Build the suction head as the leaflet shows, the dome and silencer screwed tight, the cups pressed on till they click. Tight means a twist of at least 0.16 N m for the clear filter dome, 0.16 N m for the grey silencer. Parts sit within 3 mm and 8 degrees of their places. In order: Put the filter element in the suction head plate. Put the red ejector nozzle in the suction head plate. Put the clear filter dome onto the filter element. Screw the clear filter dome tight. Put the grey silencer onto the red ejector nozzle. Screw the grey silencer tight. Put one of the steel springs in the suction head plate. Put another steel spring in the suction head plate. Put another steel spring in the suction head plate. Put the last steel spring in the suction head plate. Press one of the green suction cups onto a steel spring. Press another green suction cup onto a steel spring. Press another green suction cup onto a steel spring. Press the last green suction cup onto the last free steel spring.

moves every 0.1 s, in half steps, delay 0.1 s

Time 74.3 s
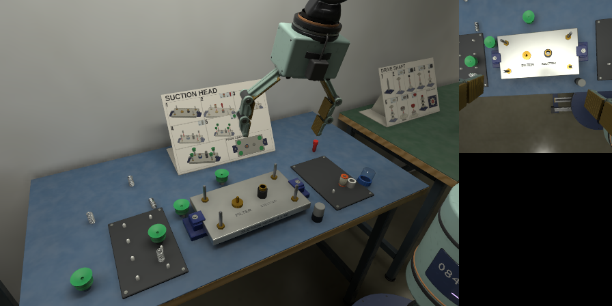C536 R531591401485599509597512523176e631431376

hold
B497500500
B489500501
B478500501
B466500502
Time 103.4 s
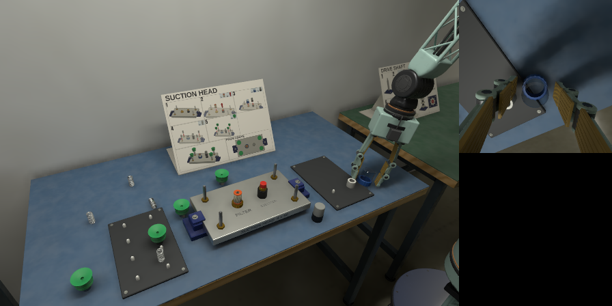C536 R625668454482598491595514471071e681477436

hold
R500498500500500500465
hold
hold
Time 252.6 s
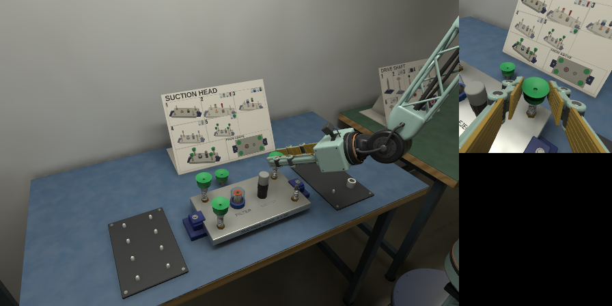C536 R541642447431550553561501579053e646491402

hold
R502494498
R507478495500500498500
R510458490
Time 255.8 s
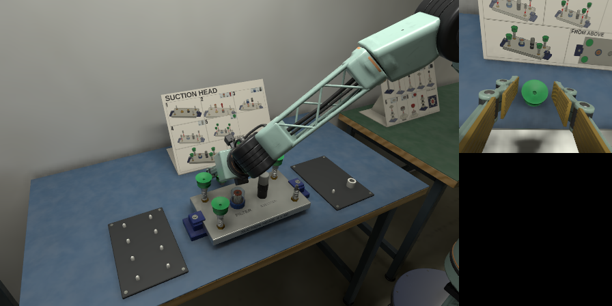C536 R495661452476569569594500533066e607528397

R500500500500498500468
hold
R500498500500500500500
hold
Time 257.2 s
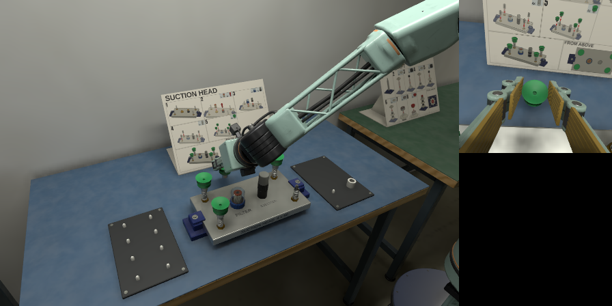C536 R500647449471568568592501538048e620513395

R576436459499480496500
R578438459499480496500
R578442461499478496500
R578442459499478496500
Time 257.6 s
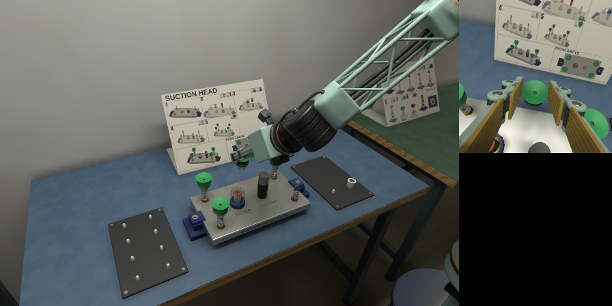C536 R514635442461567563586501551048e635499394

R580444459497478496500
R580446459497478496500
R584452458499478496500
R585460456499478496500
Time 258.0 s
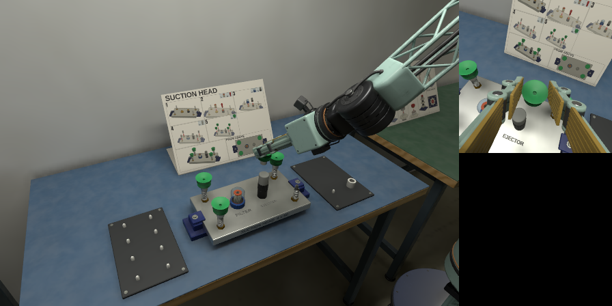C536 R531623433451567556575501566048e657484393

R589482453499478496500
R583508456499478496500
R563546466500484498500
R539572481499490496500
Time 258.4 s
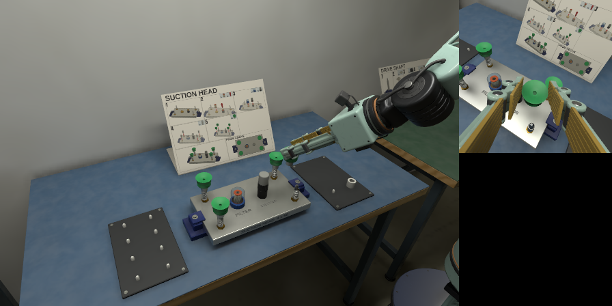C536 R549618423442566547563500578048e677475393

R515574491
R504552497
R500528500
hold
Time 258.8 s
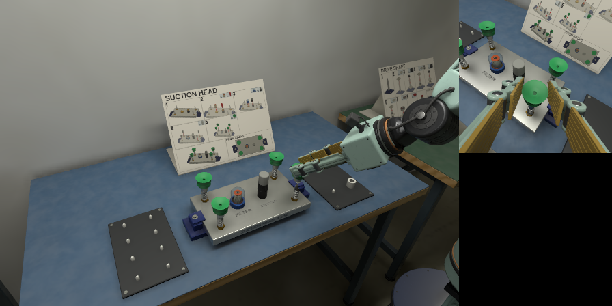C536 R554632420441567545559499581048e670478391

R502500500498500500500
hold
hold
R500504498
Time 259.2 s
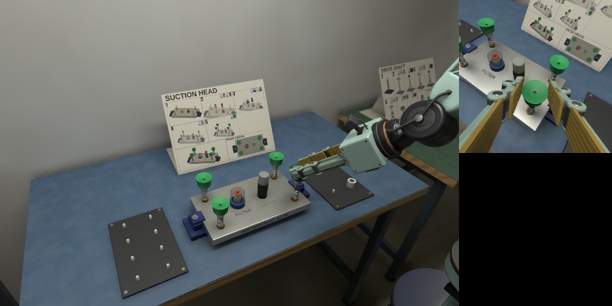C536 R554632420441567544559500581048e671478392

R498508498
R498510498
R500512500
R502514500
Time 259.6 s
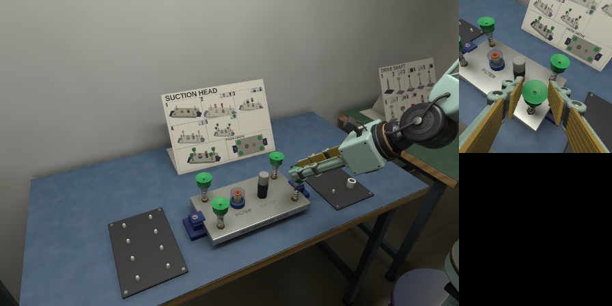C536 R554633420441567544559500580048e669478391

R500516500
R500514500
R500512500
R500512500
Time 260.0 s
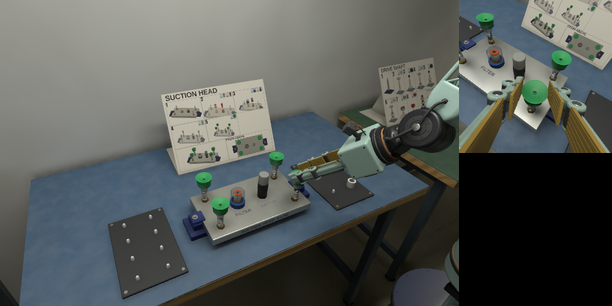C536 R554637420441567544559500580048e666480391

R500514500
R500514500
R500520500500500498500
R500524500
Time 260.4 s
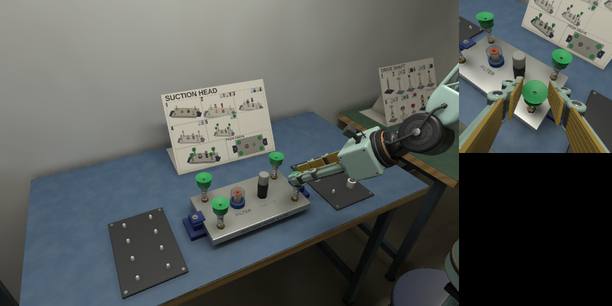C536 R554638420440566544559500581048e665480391

R500524500
R500522500
R500518500
R500510500
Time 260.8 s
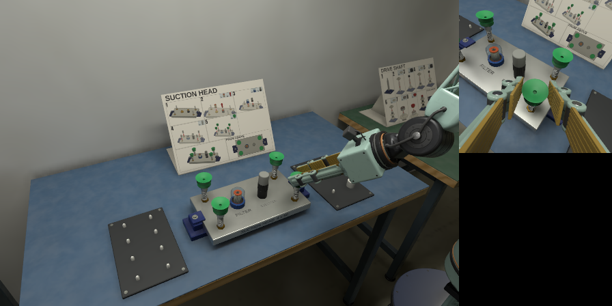C536 R554639420440566544559499581048e664481390

R500504500
hold
hold
R500500500500500500500
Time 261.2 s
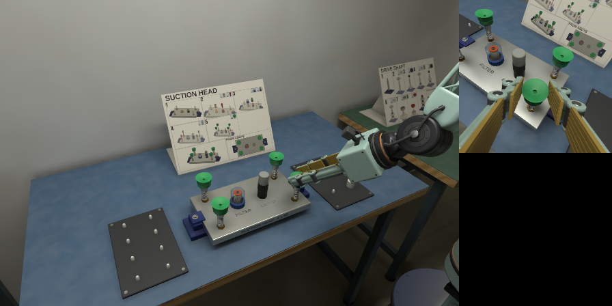C536 R554639420441567544559499581048e664481391

hold
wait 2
R500500500500500500518
hold
hold
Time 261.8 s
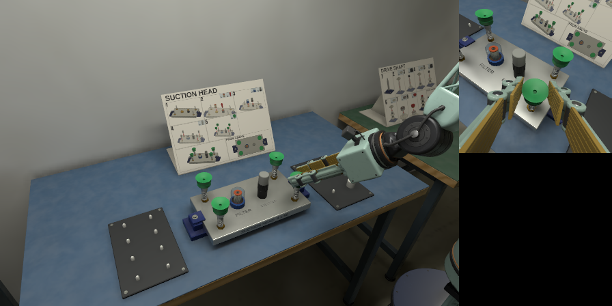C536 R554639420441567544559499581049e664481391

hold
hold
R507486495
R516466487
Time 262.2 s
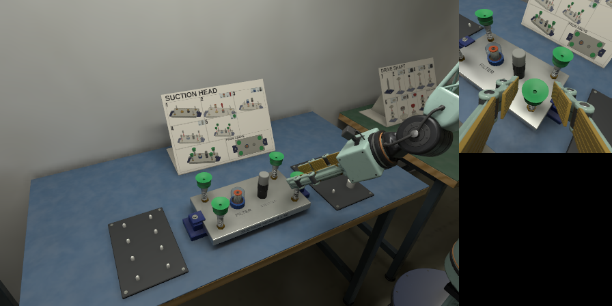C536 R554639420441567544559499581066e664481391

R525440481500500498500
R529424478
R532412478
R532408476500500500514
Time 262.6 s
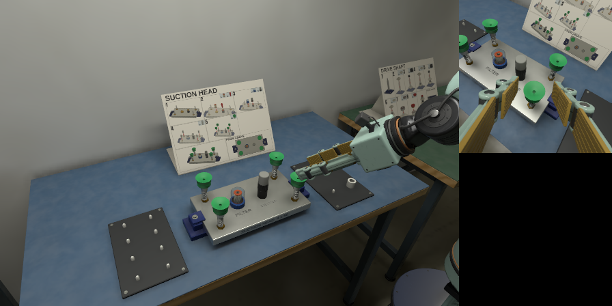C536 R559626416441568544559499581066e677475390

R531408478
R529410478
R525426481
R518448487
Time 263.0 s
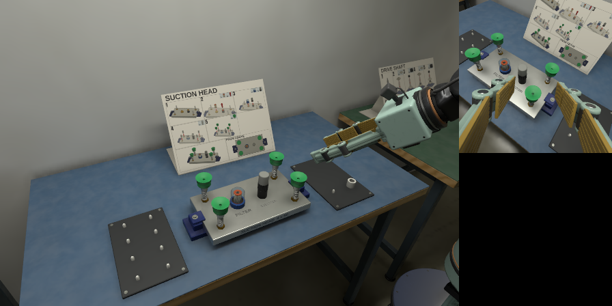C536 R566607411440567544559500581080e697468392

R507472495
hold
hold
hold
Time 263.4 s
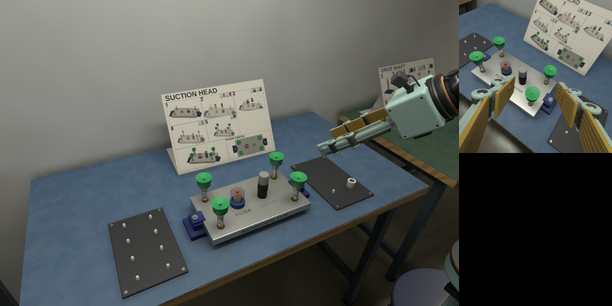C536 R568601410441568544559499581080e705467393

hold
hold
hold
hold
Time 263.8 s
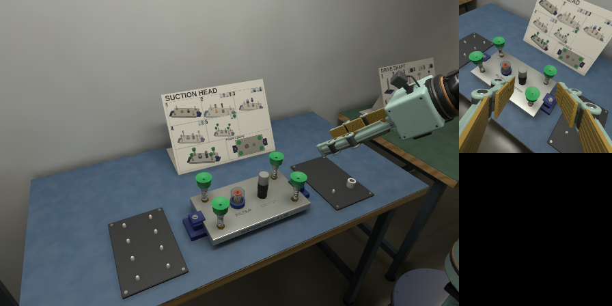C536 R568602410441568544559499581080e704467393

hold
hold
hold
hold
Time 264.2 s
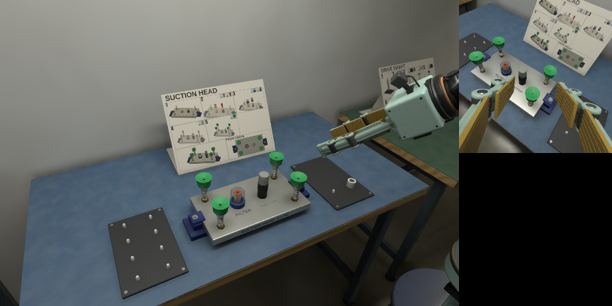C536 R568602410441568544559499581080e704467393

done
